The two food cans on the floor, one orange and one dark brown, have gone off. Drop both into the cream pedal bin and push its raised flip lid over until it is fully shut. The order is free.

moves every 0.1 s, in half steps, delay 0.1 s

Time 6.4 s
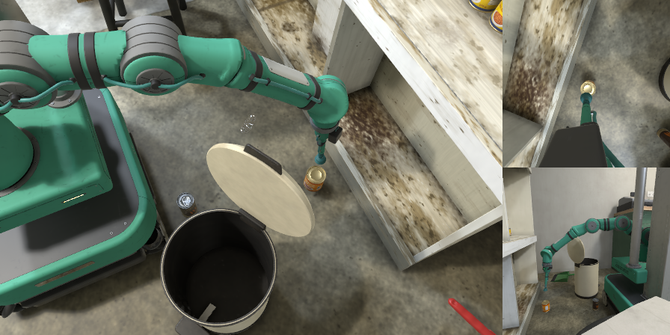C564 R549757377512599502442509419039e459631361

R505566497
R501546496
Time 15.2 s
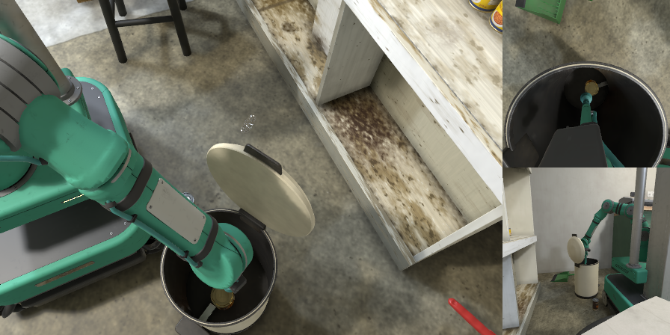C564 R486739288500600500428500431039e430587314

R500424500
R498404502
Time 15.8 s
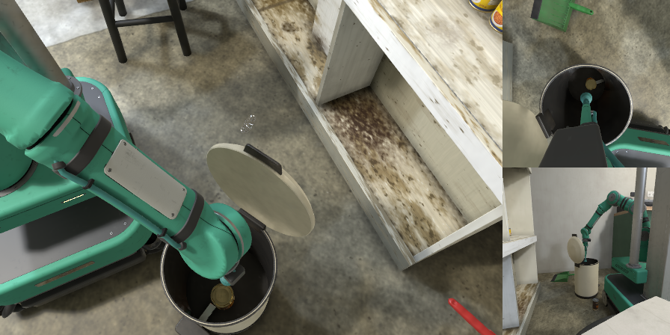C564 R486712288501600500429501430039e419572319

R468426557500496502500
R456454579
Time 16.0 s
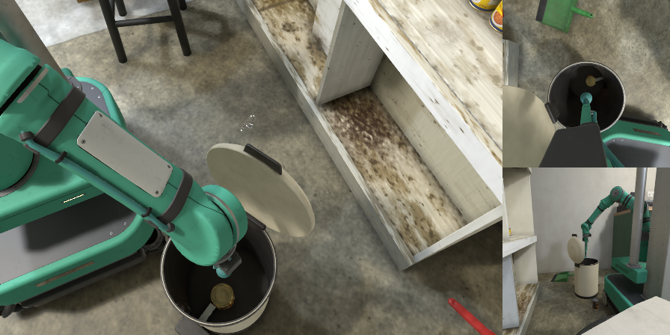C564 R483699293501600499429500429039e410564326

R449482592502498502500
R448502596502496502500
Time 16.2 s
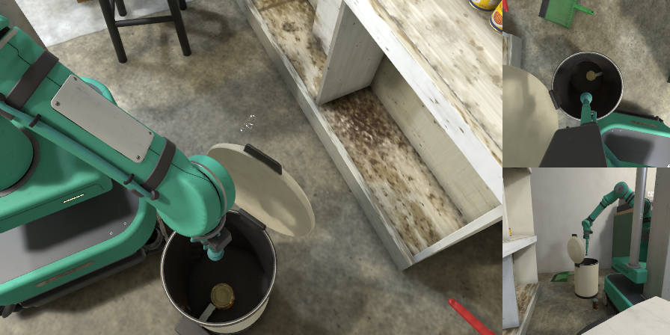C564 R479696300501600499430500429039e407562328

R448512596
R448516596502496500500
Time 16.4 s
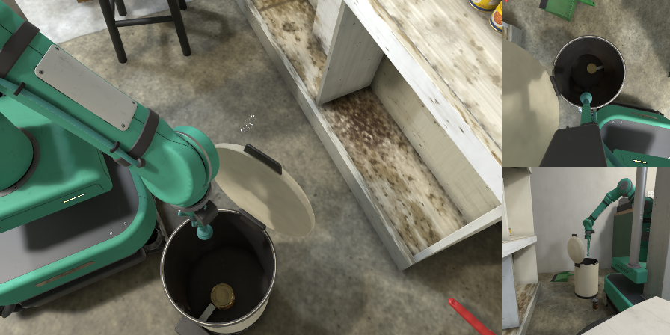C564 R472697313500600499431499427039e399558335

R448526594
R450536588502498500500
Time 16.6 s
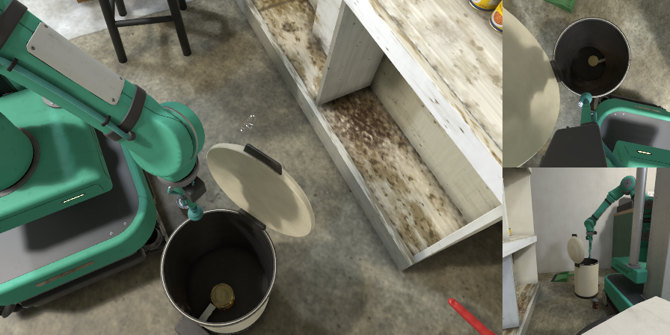C564 R466699323501600499432500427039e396557339

R456554579504498501500
R461570572504496501500
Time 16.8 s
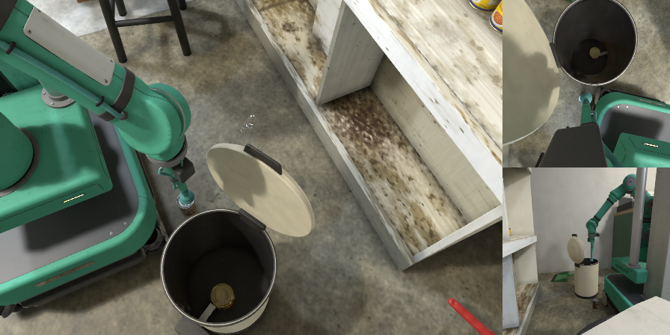C564 R461704333500600499433499426039e395558342

R468584559
R474590550502498500500
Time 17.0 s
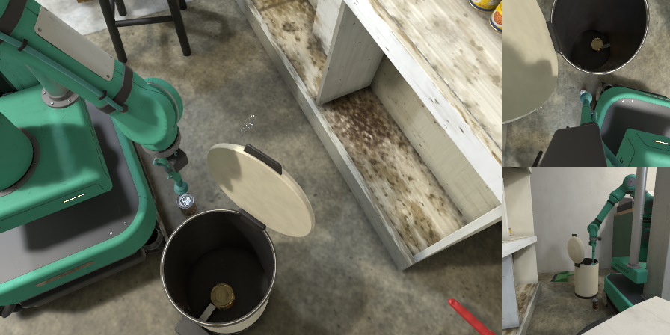C564 R457712340500600499434499425039e399561344

R477596544
R480598541
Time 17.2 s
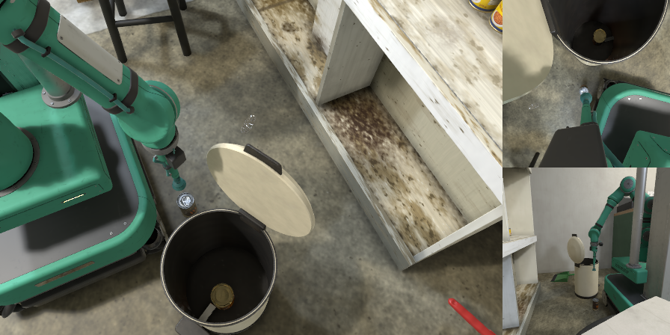C564 R454723345499600499434499425039e406566346

R480600537
R483600531
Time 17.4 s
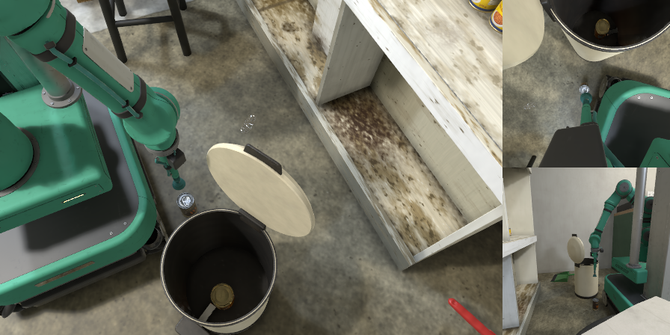C564 R452734350499600499434499425039e413572348

R487604522
R491604514
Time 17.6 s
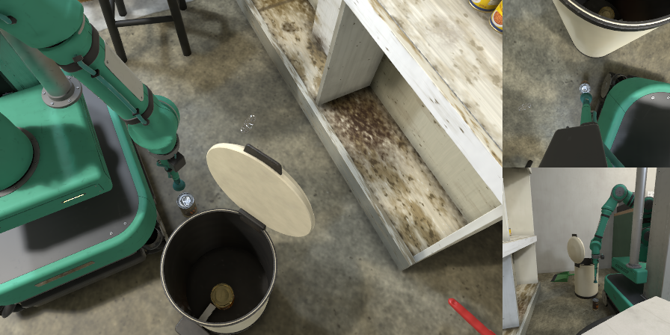C564 R451745353499600499434499425039e421580350

R494596509
R499584504
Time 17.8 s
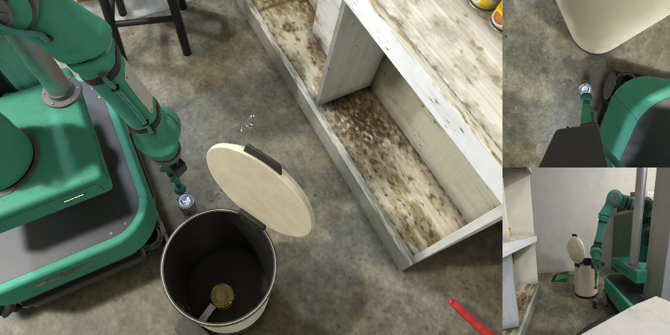C564 R450757354498600500434499425039e427589352

R500562502
R500538500
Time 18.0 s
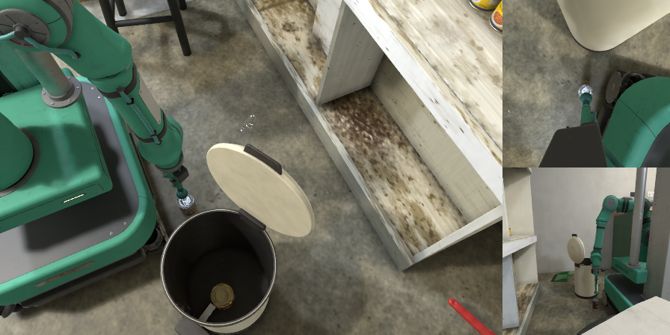C564 R450766354499600500434499425039e431596352

R500516500
hold
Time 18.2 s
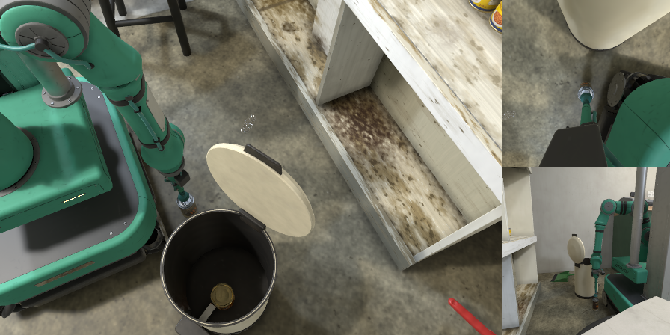C564 R450769354499600500434499425039e432598352

R502498500
hold
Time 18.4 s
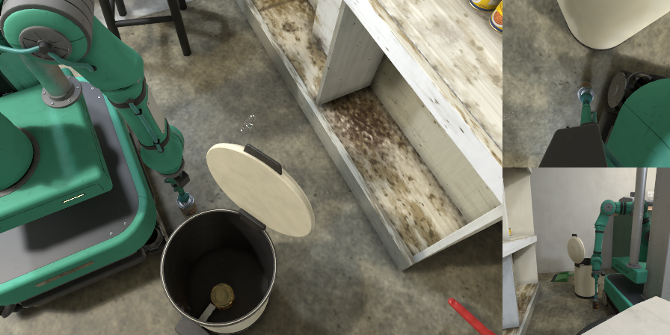C564 R450769354500600500434500425039e432598352

hold
hold
R500510500500500498460
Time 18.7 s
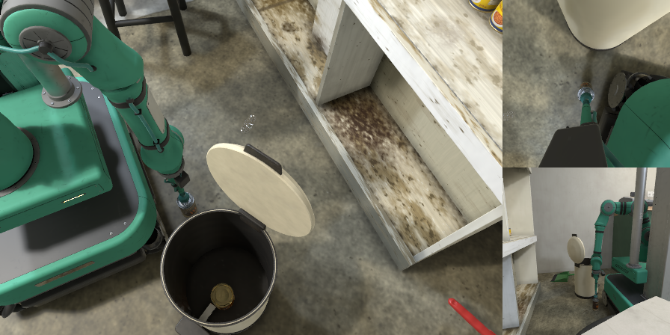C564 R450769354500600500434500425039e432598352

R500524500
R500526502
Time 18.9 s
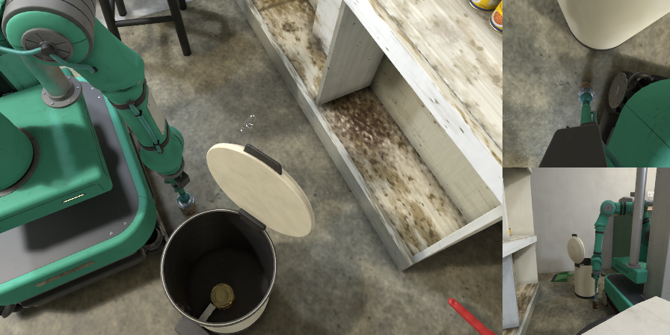C564 R450772355500600500434500425039e433601352

R500520502
R500516500
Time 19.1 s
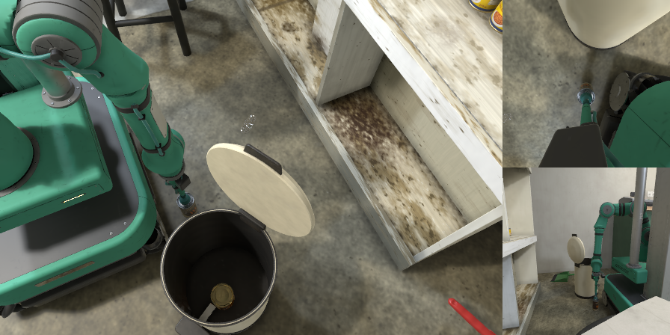C564 R450775355500600500434500425000e435603353

R500514500
R500506500
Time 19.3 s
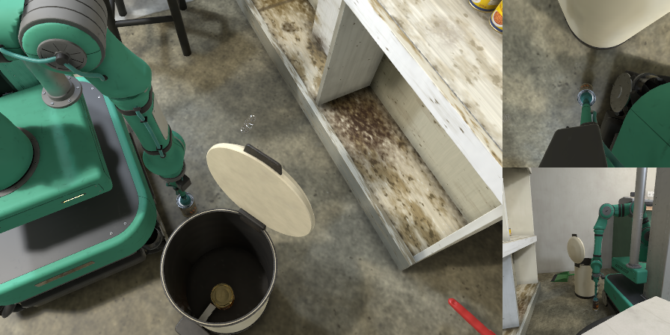C564 R450776355500600500434500425000e435604353

R502502500500498500500
hold
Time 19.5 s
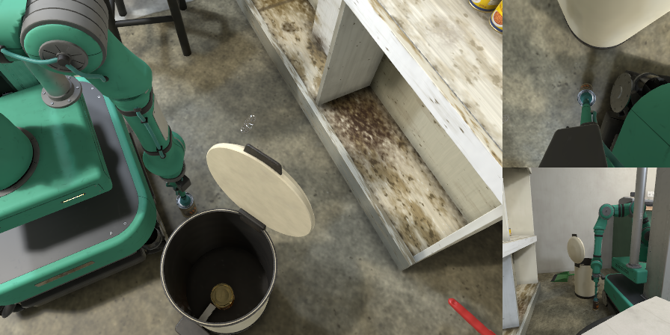C564 R450776355500600500434500424000e435605353

R502502500500500500500
hold
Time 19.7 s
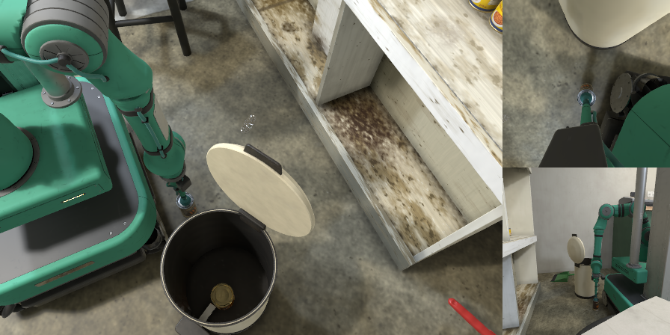C564 R450776355500600500435500424000e436605353

hold
R500484500
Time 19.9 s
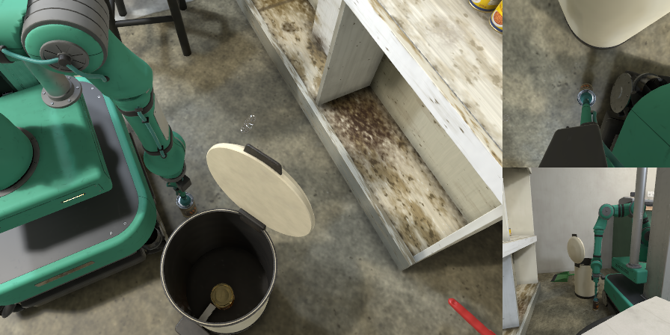C564 R450776355500600500434500424000e436605353

R500462500
R502432498
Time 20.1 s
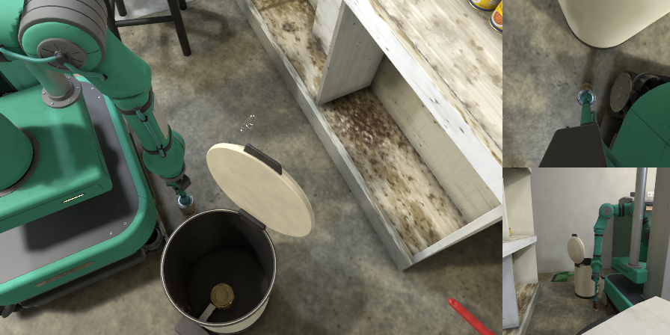C564 R450773355500600500434500425000e434601353

R502410498
R503398495
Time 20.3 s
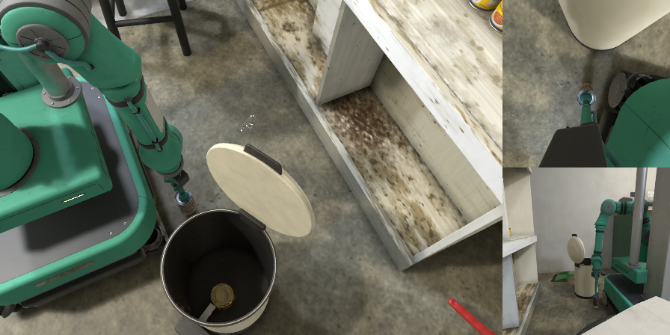C564 R450763355501600500434501424000e429593352

R504396493
R506394489
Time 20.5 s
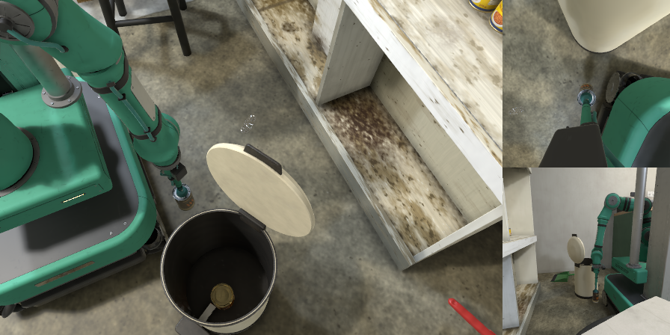C564 R450752354501600500434501424000e423583351

R507394483
R510394482
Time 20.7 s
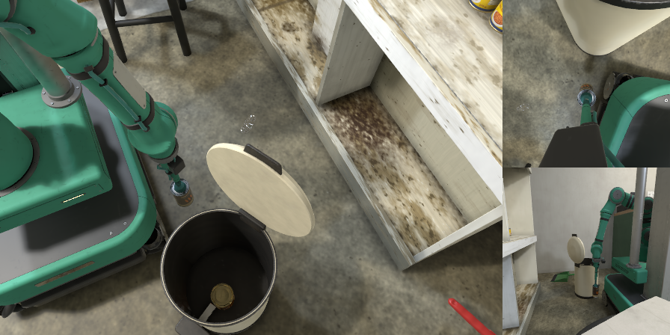C564 R451741352501600500435501424000e415575349

R510394480
R510394480
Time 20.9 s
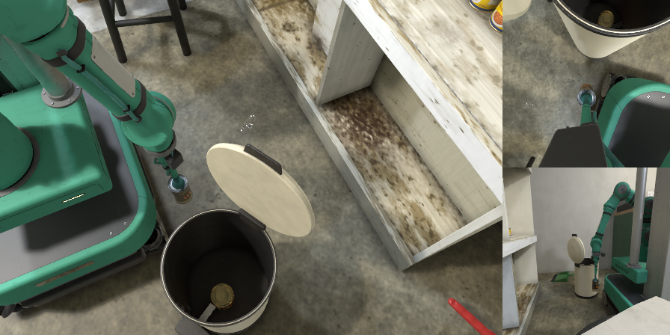C564 R452729350501600500434501424000e407568347

R510396480500502502500
R512396480
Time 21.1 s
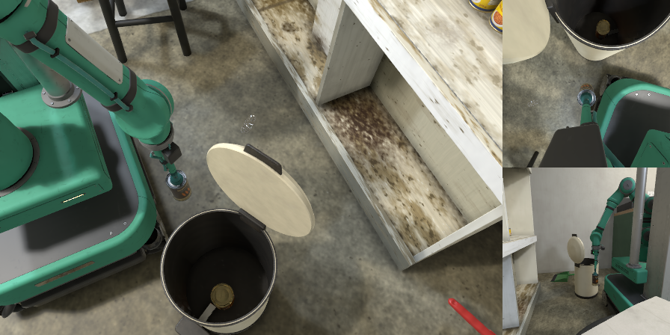C564 R453718348501600500434501425000e399562346

R513394478500502502500
R513394474
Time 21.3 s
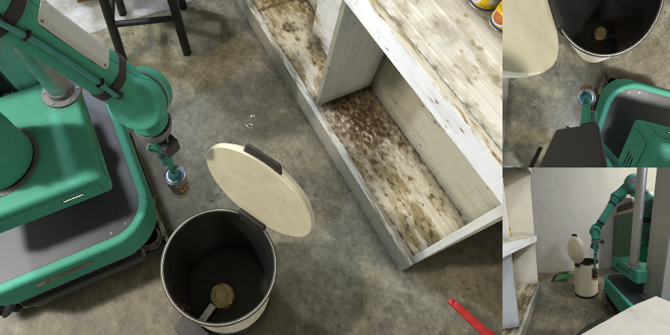C564 R454707345500600500433501425000e391557345

R515398468500502500500
R521410455500504500500
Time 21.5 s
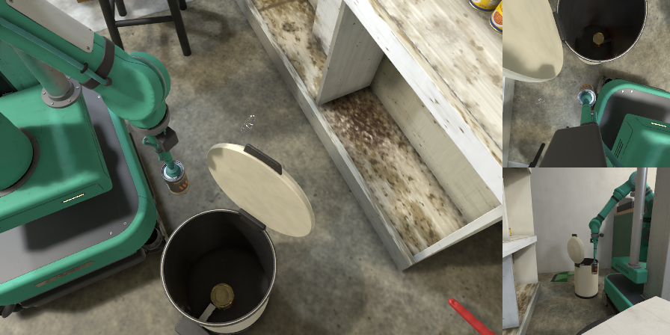C564 R455698343500600501433501426000e388555344

R527422438
R530440420498502502500
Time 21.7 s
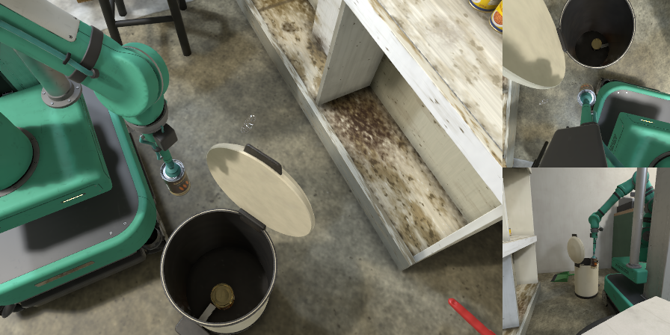C564 R458687336501600501432501427000e382552343

R534458411498504502500
R537472406
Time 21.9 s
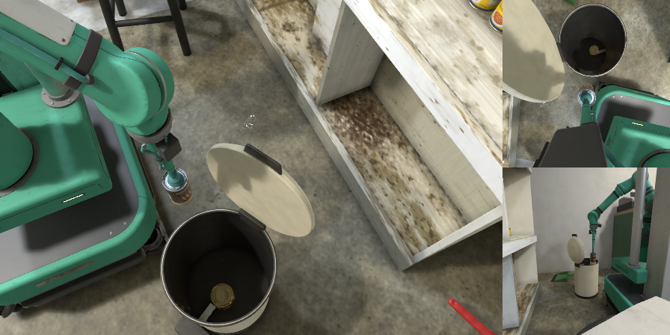C564 R462682326500600501431501428000e384552341

R538482402498502500500
R536498401
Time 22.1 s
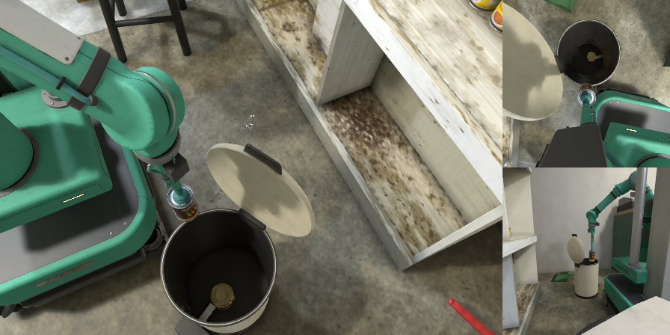C564 R466680316500600501430501428000e388553338

R533518407498502500500
R528548424498504500500
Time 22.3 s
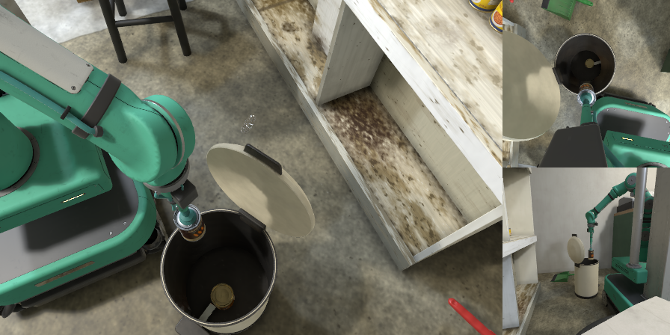C564 R470682305500600501430501429000e394555333

R521576445
R510594469496502499500
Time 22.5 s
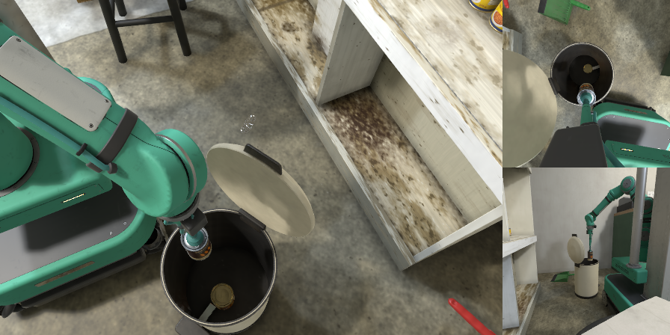C564 R472688300499600501429500430000e397556331

R504602489
R502606498498502498500
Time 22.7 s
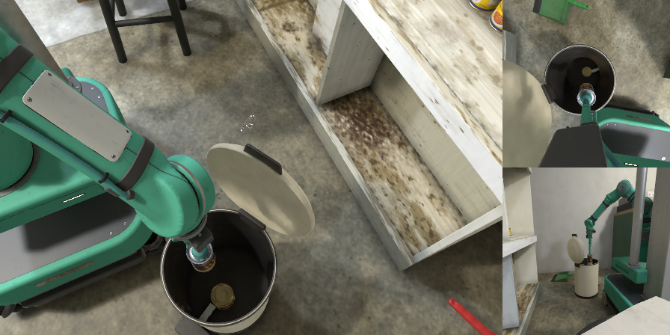C564 R473701297499600500429499430000e406563327

R500606502
R500604502
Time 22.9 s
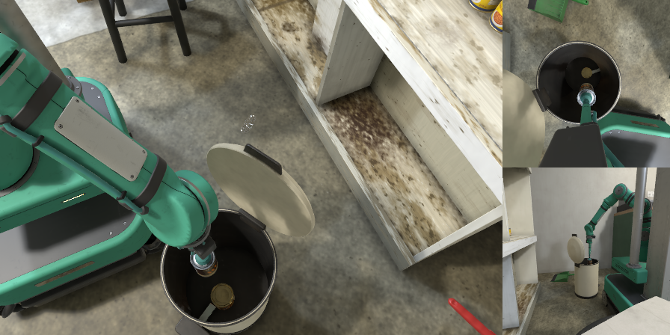C564 R473713297499600500428500430000e412568324

R500602502
R500594502
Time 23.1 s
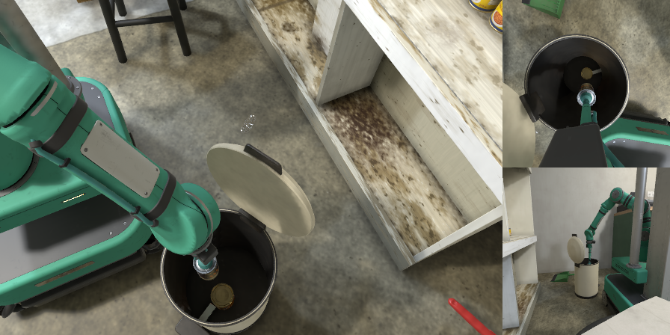C564 R473722297499600500428500430000e415570323

R498582502
R500558502
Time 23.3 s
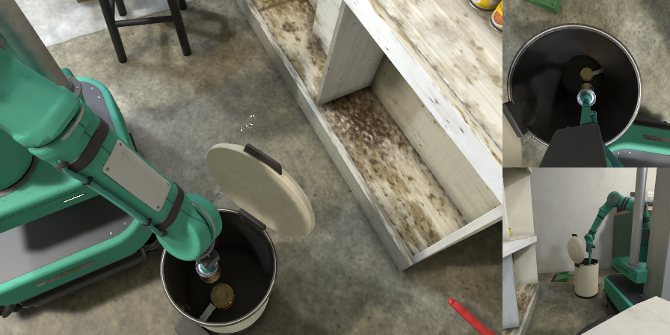C564 R473734297500600500428500430000e422579320

R500538502500500498530
R500516500
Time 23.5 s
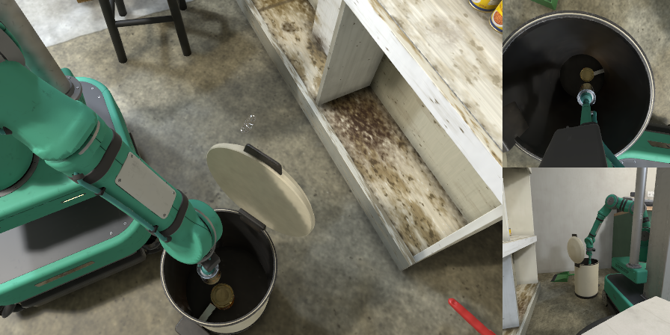C564 R473738298500600500428500430000e424581319

hold
hold
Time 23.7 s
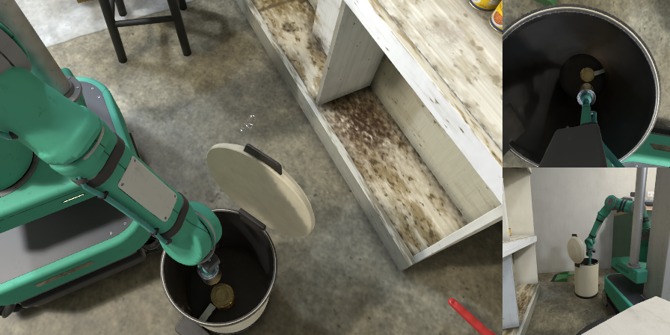C564 R473739298500600500428500430039e424582319

R500498500
hold
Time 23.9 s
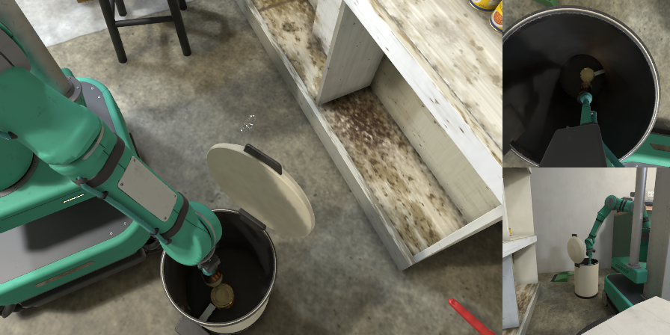C564 R473739298500600500428500430039e424582319

hold
hold
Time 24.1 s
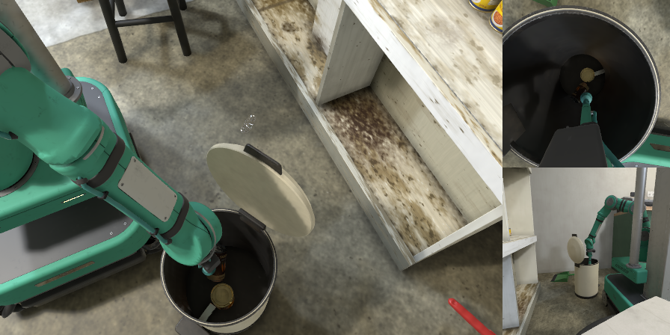C564 R473739298500600500428500430039e424582319

hold
hold
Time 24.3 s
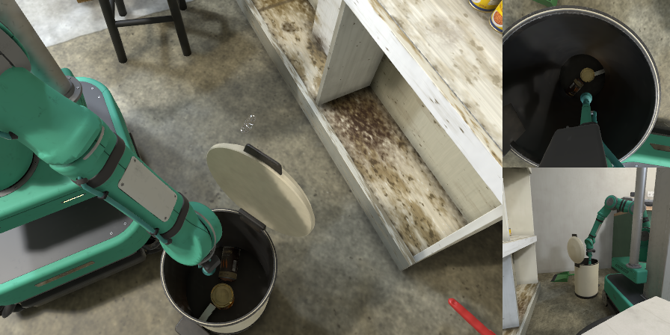C564 R473739298500600500428500430039e424582319

hold
hold
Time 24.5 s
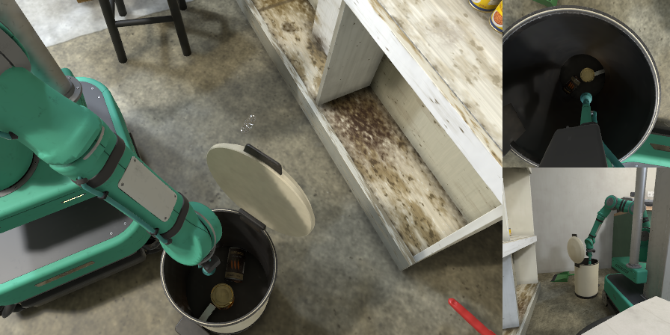C564 R473739298500600500428500430039e424582319

hold
R500478500
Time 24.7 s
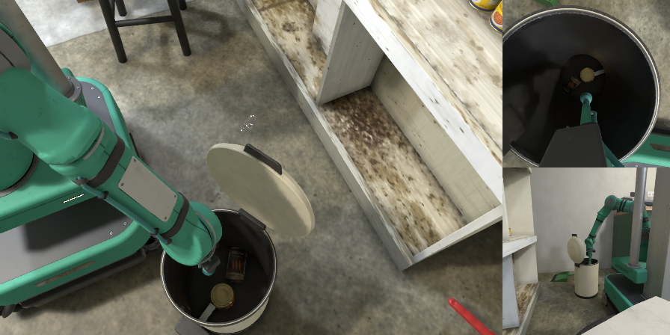C564 R473739298500600500428500430039e424582319

R500456500
R500428500
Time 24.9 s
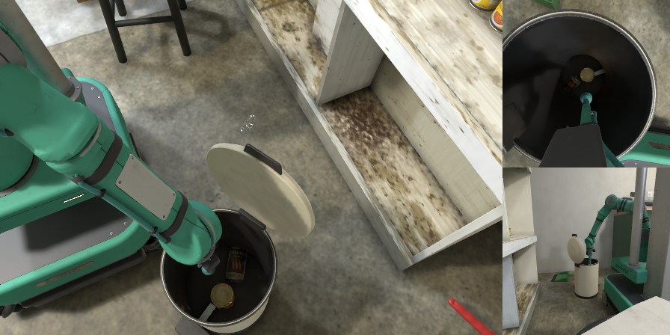C564 R473735298501600500428500430039e422579320

R498408502
R500394502
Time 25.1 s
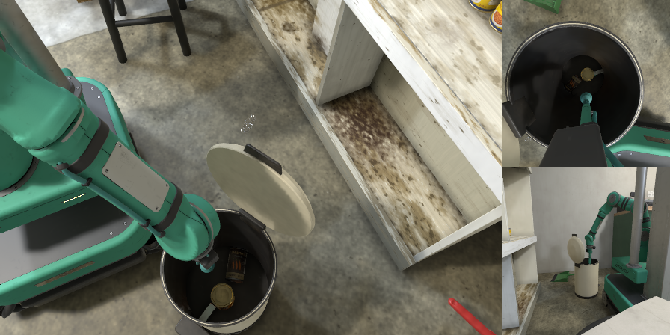C564 R473725298501600500428501430039e417573322

R499394506
R500392512
